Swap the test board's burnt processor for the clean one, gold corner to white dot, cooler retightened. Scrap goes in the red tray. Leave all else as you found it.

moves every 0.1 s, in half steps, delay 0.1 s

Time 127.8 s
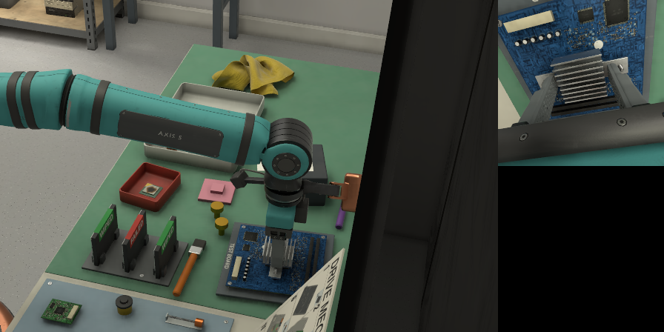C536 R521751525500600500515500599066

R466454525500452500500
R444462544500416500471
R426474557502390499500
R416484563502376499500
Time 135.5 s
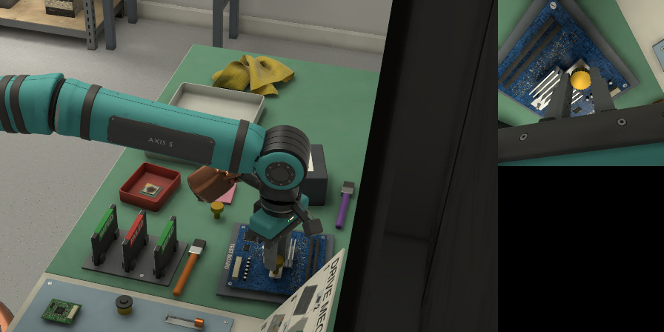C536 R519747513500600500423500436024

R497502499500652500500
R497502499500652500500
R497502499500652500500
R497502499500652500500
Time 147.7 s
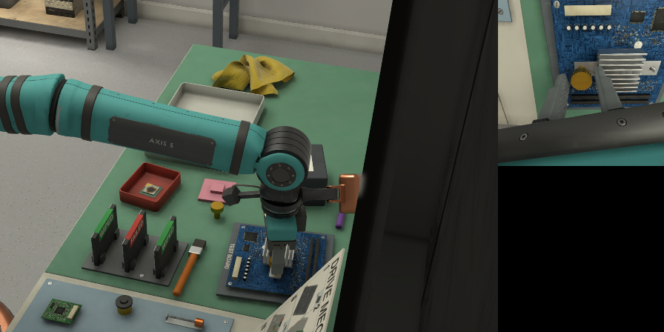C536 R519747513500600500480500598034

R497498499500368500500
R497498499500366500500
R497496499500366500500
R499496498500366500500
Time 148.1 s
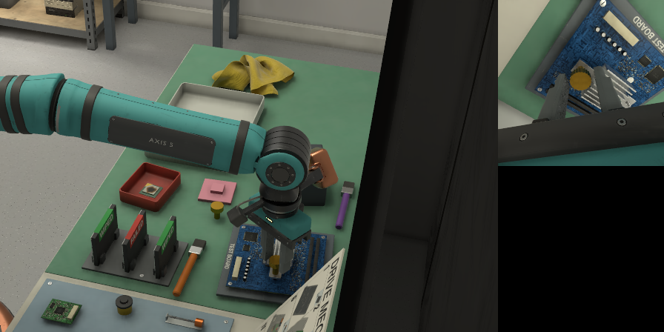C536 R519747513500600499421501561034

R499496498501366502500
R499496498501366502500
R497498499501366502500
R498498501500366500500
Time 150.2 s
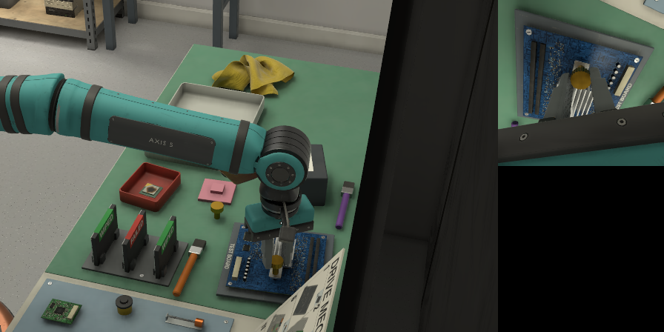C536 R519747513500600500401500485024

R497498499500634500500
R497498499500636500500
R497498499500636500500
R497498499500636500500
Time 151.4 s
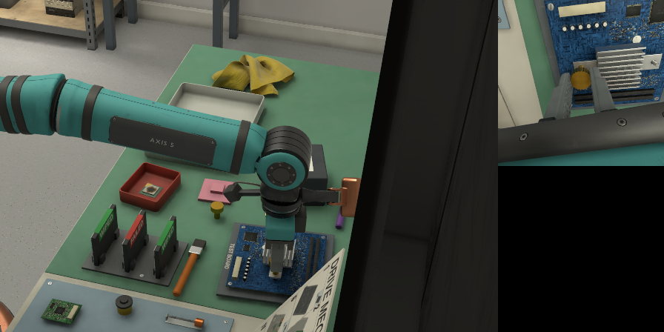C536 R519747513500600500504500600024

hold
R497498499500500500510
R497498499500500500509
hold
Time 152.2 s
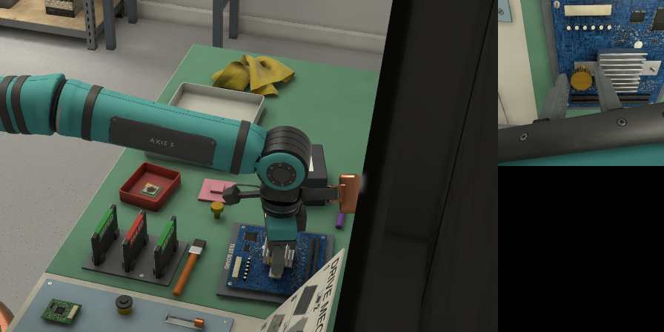C536 R519747513500600500480500598033

R497498499502368499500
R497498499502366499500
R497496499500366500500
R497496499500366500500
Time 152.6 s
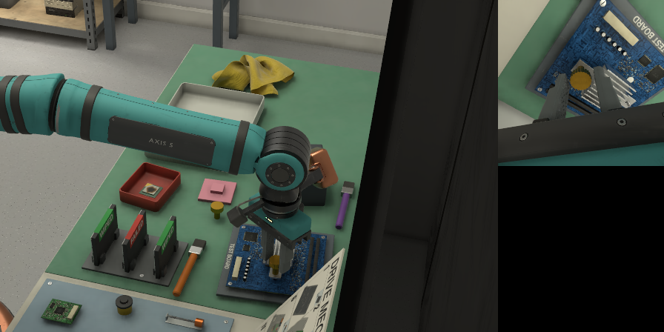C536 R519747513500600500421500561033

R497496499500366500500
R499498498500364500500
R499498498501364502500
R498498501501366502500
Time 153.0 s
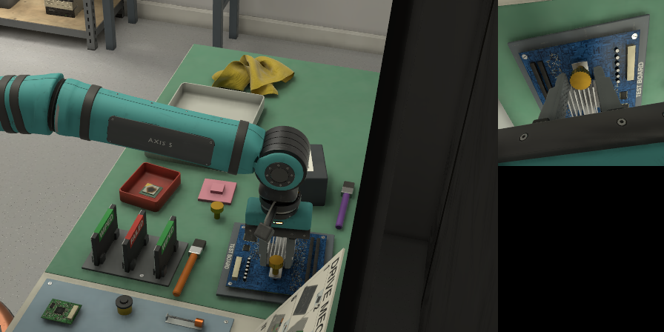C536 R519747513501600500400501493033

R498498501498366501500
R498496501500366500500
R497496499500390500500
R497496499500430500500
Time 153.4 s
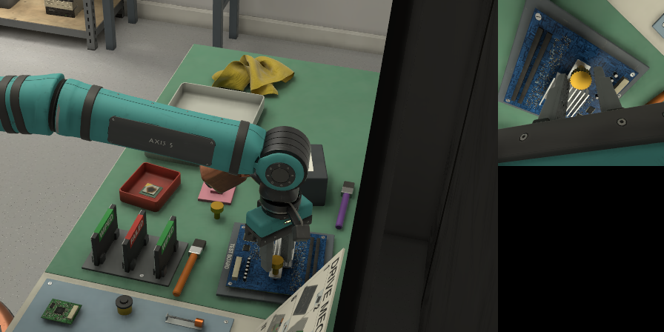C536 R519747513500600500429500430033

hold
R497498499498490501467
hold
hold
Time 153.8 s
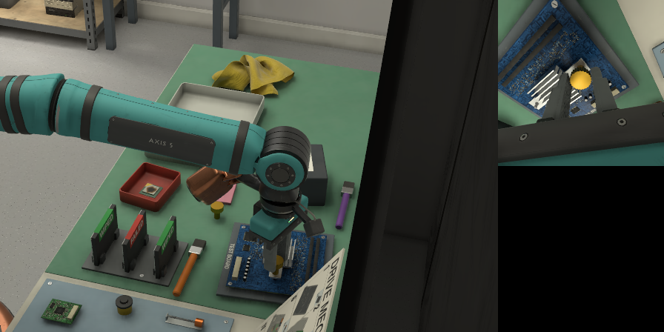C536 R519747513500600500440500420024

R497498499500500500500
hold
R497498499500524500500
R497498499500564500500
R497498499500602500500
R497498499500624500500
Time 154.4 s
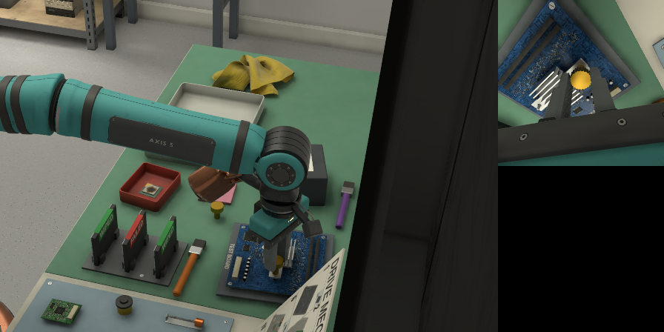C536 R519747513500600500432500427024

R497498499500630500500
R497498499500632500500
R497498499500634500500
R497498499500634500500
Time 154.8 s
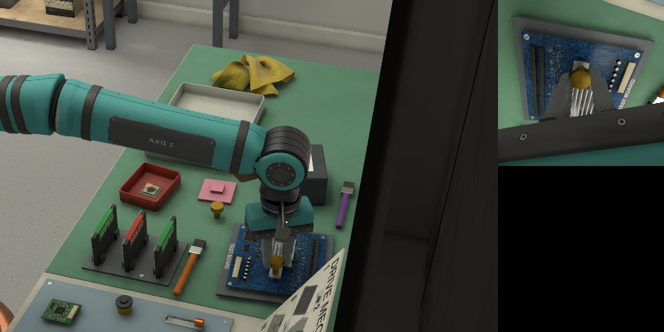C536 R519747513500600500400500494024

R497498499500636500500
R497498499500634500500
R497498499500634500500
R497498499500634500500
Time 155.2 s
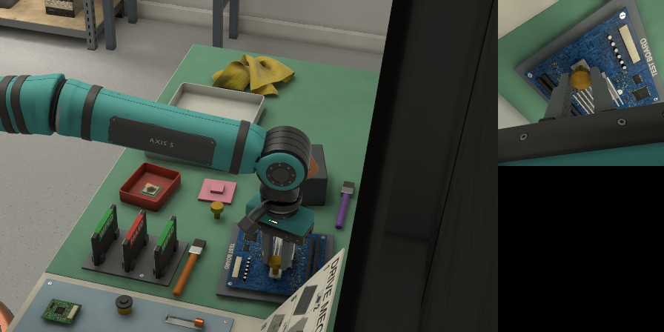C536 R519747513500600500422500562024

R497498499500636500500
R497498499500636500500
R497498499500610500500
R497498499500570500500
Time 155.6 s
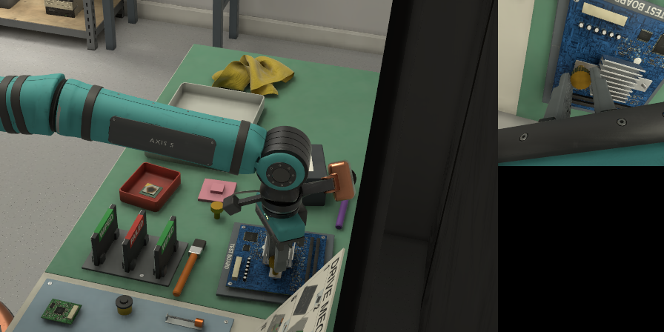C536 R519747513500600500483500598024

hold
hold
hold
hold
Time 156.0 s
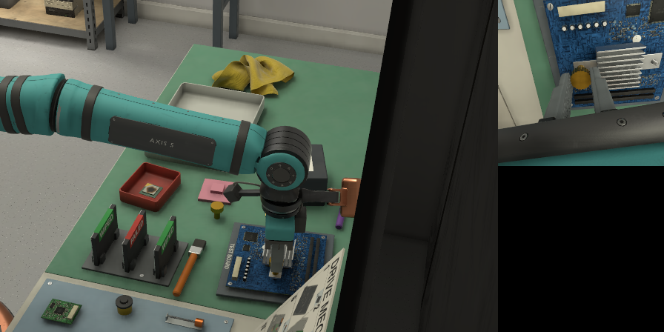C536 R519747513500600500504500600024

R497498499500500500510
R497498499500500500509
hold
R497496499500476500500
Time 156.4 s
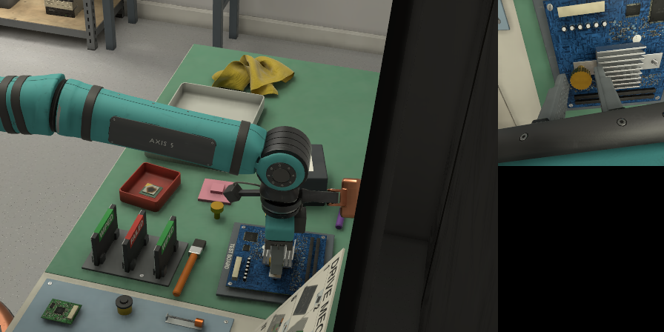C536 R519747513500600500504500600033

R497496499500436500500
R497496499500398500500
R498498501500376500500
R498498501500368500500
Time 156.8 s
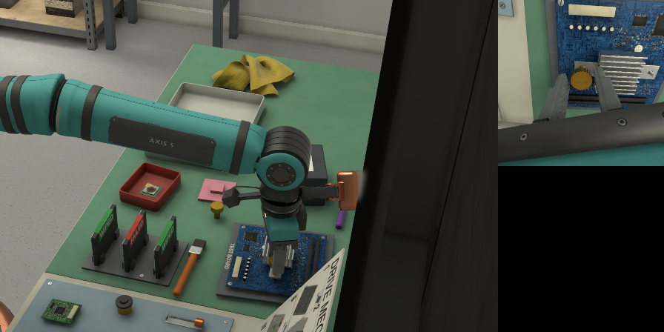C536 R519747513500600500471500596033

R498498501500366500500
R497496499500366500500
R497496499501366502500
R497496499501366502500
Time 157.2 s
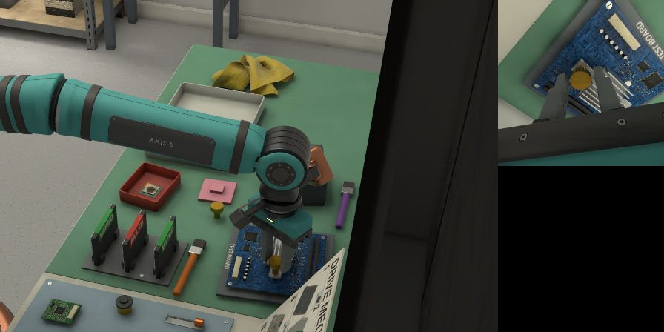C536 R519747513500600499415501553033

R497498499501366502500
R499498498500366500500
R497498499500366500500
R497498499500366500500
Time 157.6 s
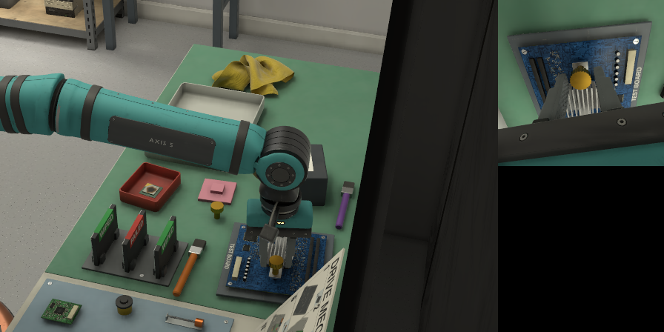C536 R519747513500600500400500493033

R498496501501366502500
R498496501501390502500
R500496500500430500500
R497498499500466500500
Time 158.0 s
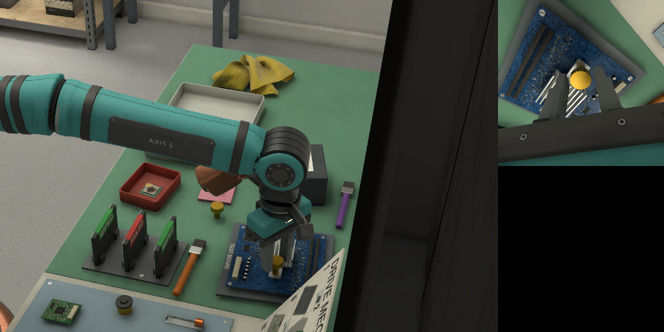C536 R519747513500600500433500426033

R497498499500488500467
hold
hold
hold
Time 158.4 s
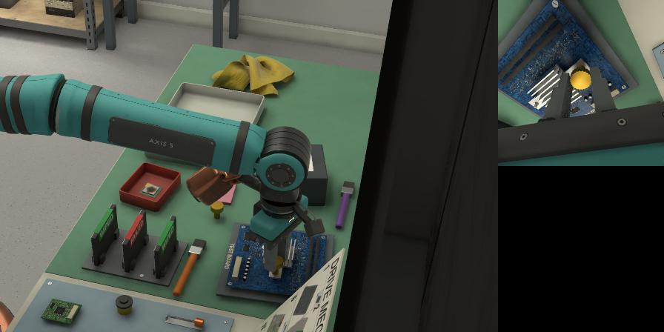C536 R519747513500600500440500420024

hold
R497498499500526500500
R497498499500566500500
R497498499500602500500
R497498499500624500500
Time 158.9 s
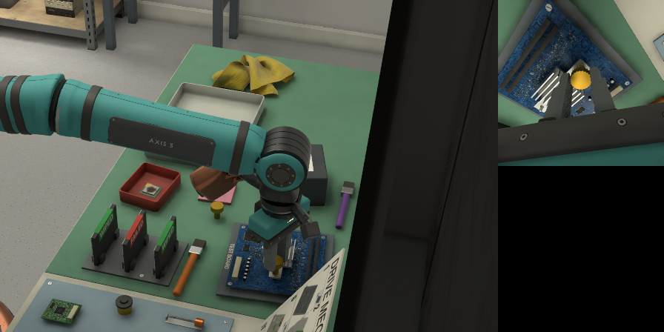C536 R519747513500600500422500438024

R497498499500630500500
R497498499500634500500
R497498499500634500500
R497498499500634500500
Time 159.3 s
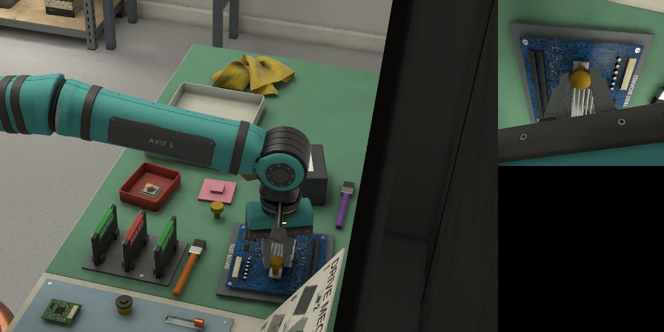C536 R519747513500600500400500504024

R497498499500634500500
R497498499500634500500
R497498499500634500500
R497498499500634500500
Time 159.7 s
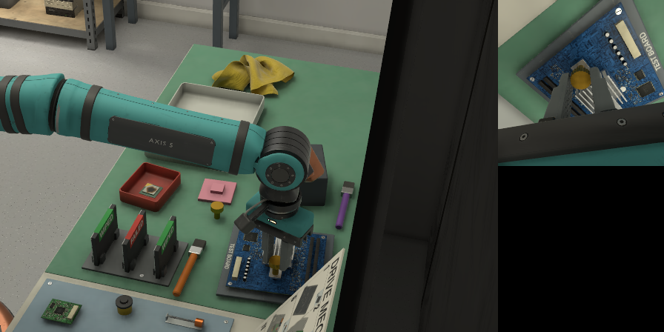C536 R519747513500600500427500569024

R497498499500636500500
R497498499500636500500
R497498499500610500500
R497498499500570500500
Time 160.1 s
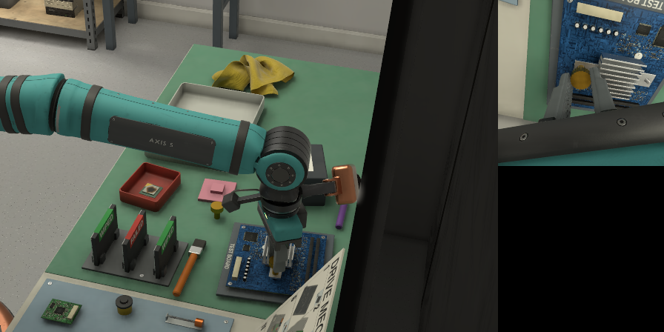C536 R519747513500600500490500600024

hold
hold
hold
hold
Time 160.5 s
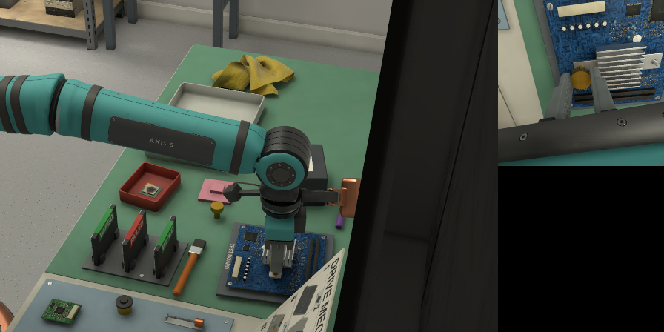C536 R519747513500600500504500600024

R497498499500500500510
R497498499500500500509
hold
hold
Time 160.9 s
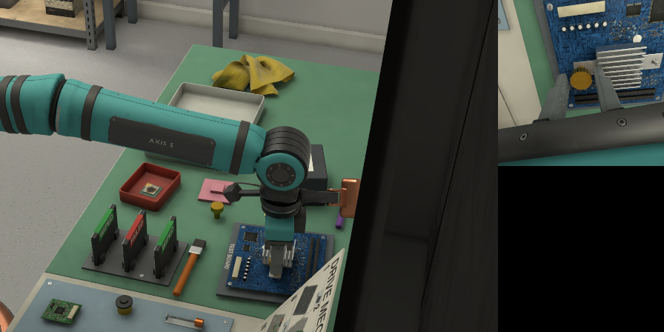C536 R519747513500600500504500600033

hold
R497496499500476500500
R497496499500436500500
R497496499500400500500
R498498501500376500500
R498498501501368502500
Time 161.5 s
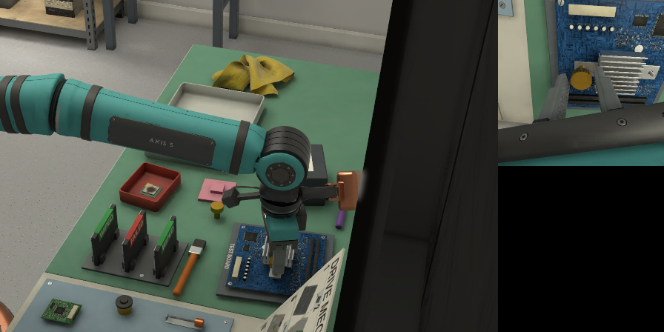C536 R519747513500600499472501596033

R498498501501366502500
R497496499501366502500
R497496499500366500500
R497496499502366499500
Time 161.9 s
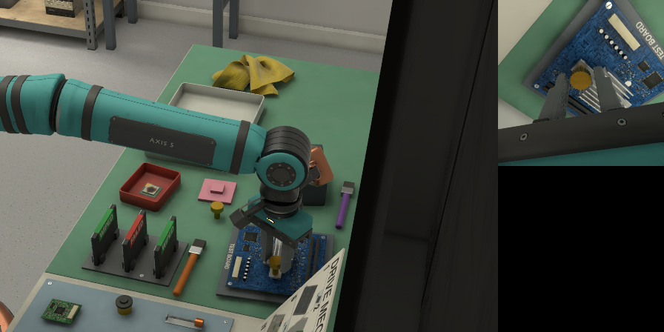C536 R519747513500600500416500553033

R497498499500366500500
R499498498501366502500
R499498498501366502500
R498498501501364502500
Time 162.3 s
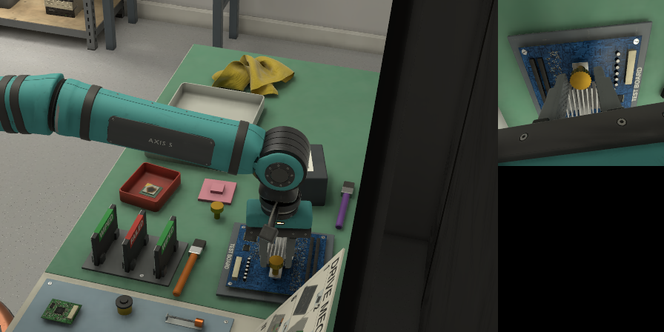C536 R519747513500600500401500484033

R498498501500366500500
R498498501500390500500
R497496499500430500500
hold
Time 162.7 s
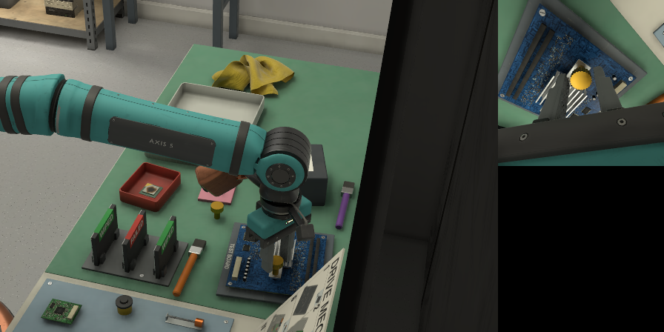C536 R519747513500600500433500426033

R497496499500488500467
hold
hold
hold
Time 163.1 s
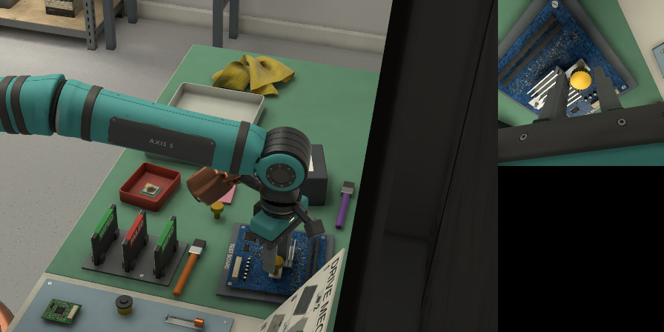C536 R519747513500600500440500420033

hold
hold
hold
R497498499500526500500
R497498499500566500500
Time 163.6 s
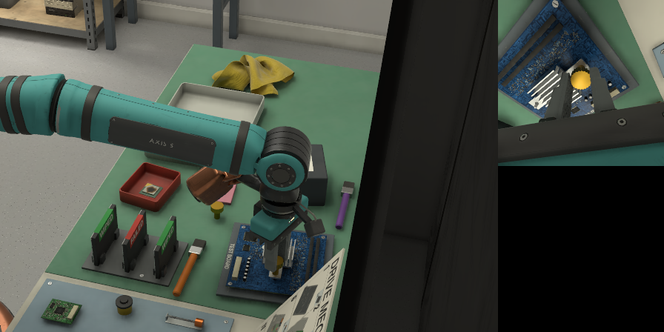C536 R519747513500600500440500420023

R497498499500602500500
R497498499500622500500
R497498499500630500500
R497498499500634500500
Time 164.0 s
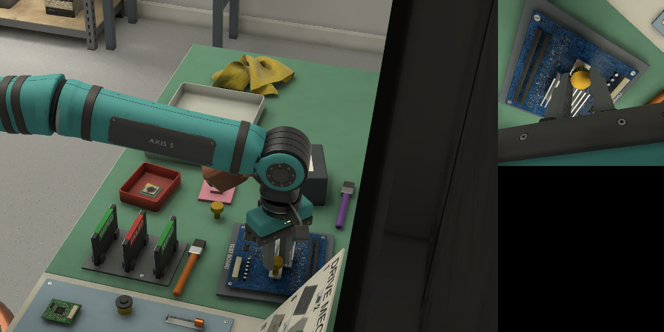C536 R519747513500600500409500460023

R497498499500634500500
R497498499500634500500
R497498499500634500500
R497498499500636500500
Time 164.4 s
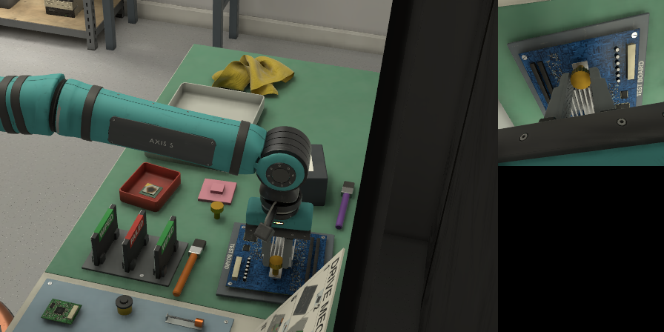C536 R519747513500600500402500521023

R497498499500636500500
R497498499500636500500
R497498499500634500500
R497498499500634500500
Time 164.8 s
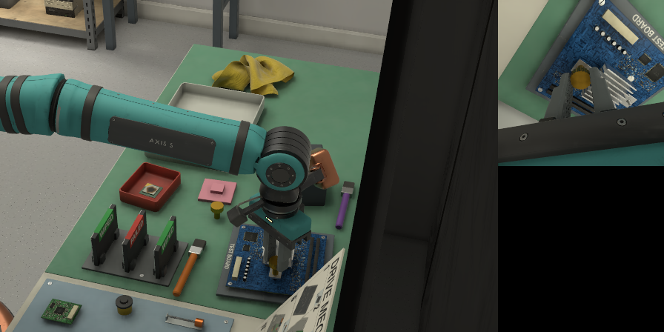C536 R519747513500600500441500581023

R497498499500608500500
R497498499500570500500
hold
hold
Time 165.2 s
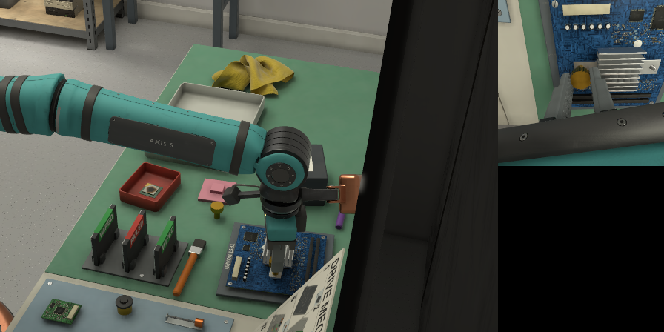C536 R519747513500600500501500600023

hold
hold
R497498499500500500510
hold
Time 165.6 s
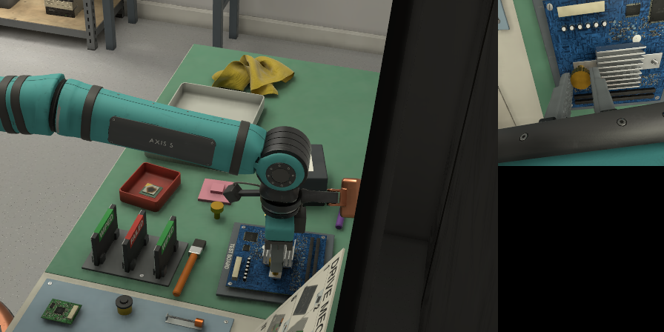C536 R519747513500600500504500600023

hold
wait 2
R498498501500476500500
R498498501500436500500
R497498499500400500500
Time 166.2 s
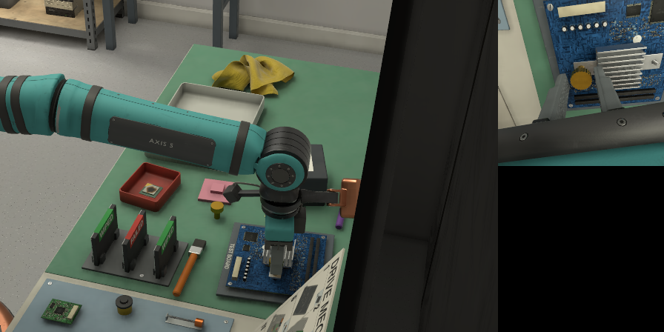C536 R519747513500600500499500600033

R497496499500378500500
R497496499500368500500
R497496499500366500500
R497498499500366500500
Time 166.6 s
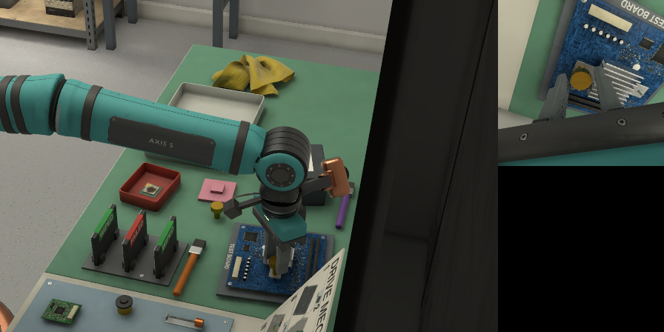C536 R519747513500600500440500580033

R497498499501366502500
R497496499501366502500
R500496500501364502500
R500496500500364500500
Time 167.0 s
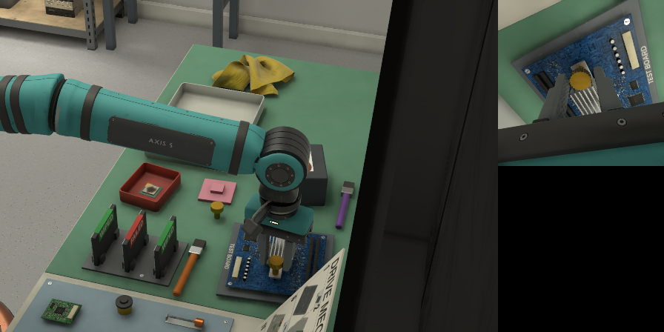C536 R519747513500600500402500520033

R498498501500366500500
R497498499500366500500
R497498499500366500500
R497498499500390500500
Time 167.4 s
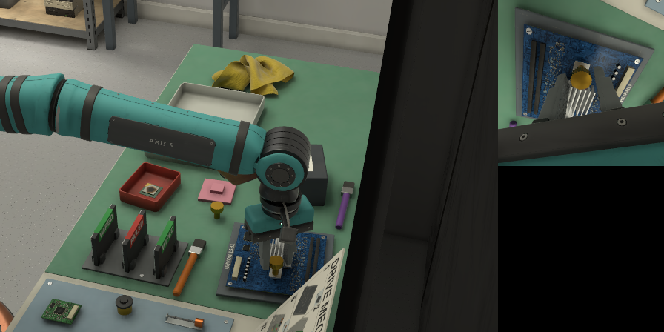C536 R519747513500600500409500458033

R497498499500430500500
hold
R497496499498490501467
hold
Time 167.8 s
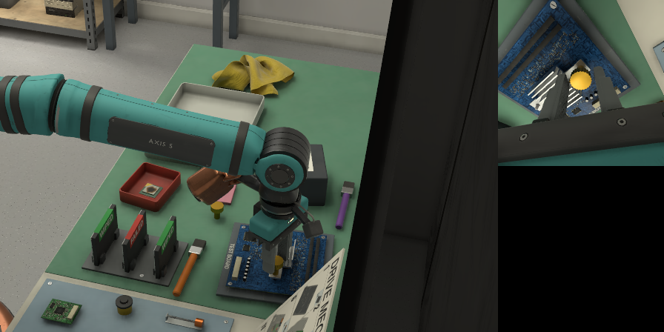C536 R519747513500600500439501421033

hold
R498496501500500500500
hold
R497496499500524500500
R497496499500564500500
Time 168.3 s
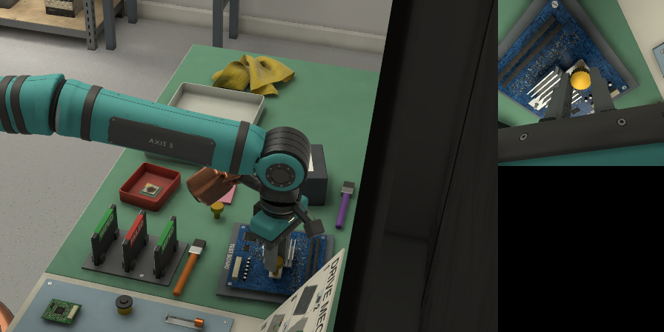C536 R519747513500600500439500420024

R497496499500602500500
R497496499500624500500
R497496499500630500500
R497496499500632500500
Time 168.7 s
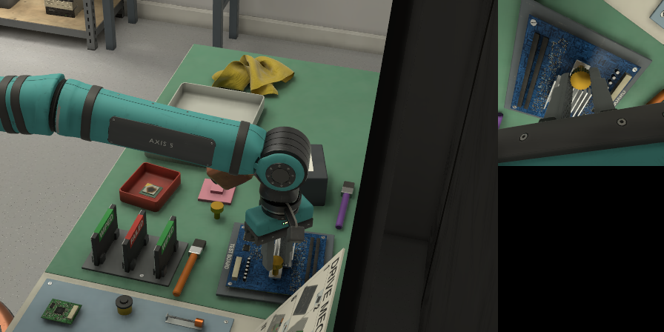C536 R519747513500600500405500468024

R497496499500634500500
R497496499500634500500
R497496499500636500500
R497496499500634500500
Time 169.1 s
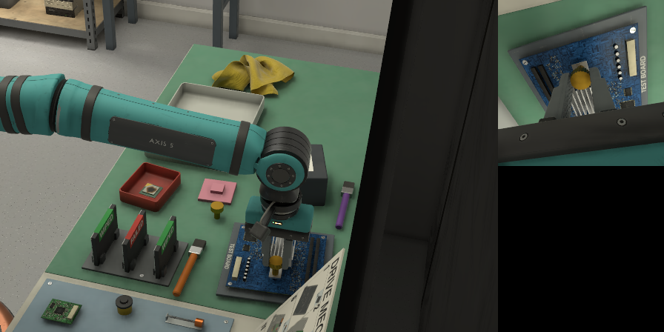C536 R519747513500600500408500539024

R497496499500636500500
R497496499500634500500
R497496499500634500500
R497496499500634500500
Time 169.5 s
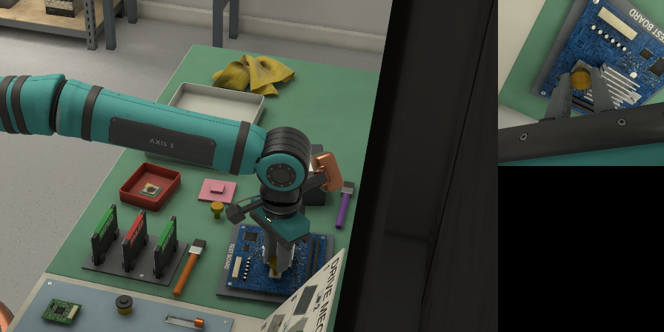C536 R519747513500600500457500590024

R497496499500610500500
R497496499500572500500
hold
hold
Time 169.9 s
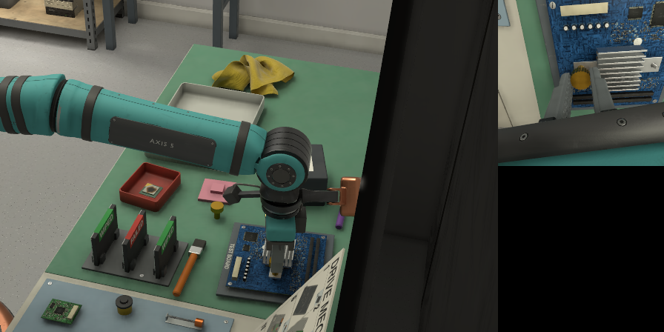C536 R519747513500600500503500600024

hold
hold
R497496499500500500510
hold
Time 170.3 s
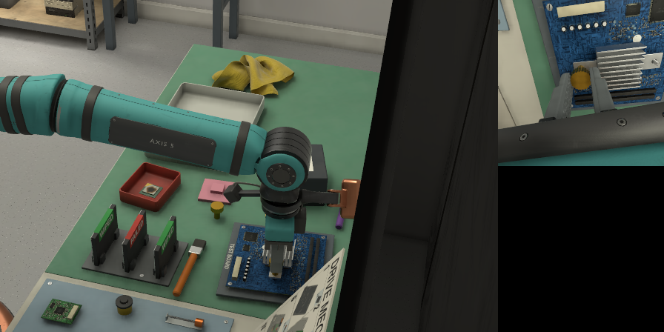C536 R519747513500600500505500600033

hold
R498498501500474500500
R498498501500436500500
R498498501500398500500
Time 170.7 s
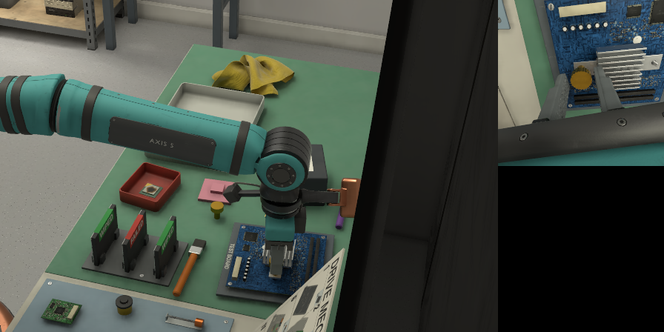C536 R519747513500600500494500600034

R497498499500376500500
R497498499500368500500
R497498499500366500500
R497498499500366500500
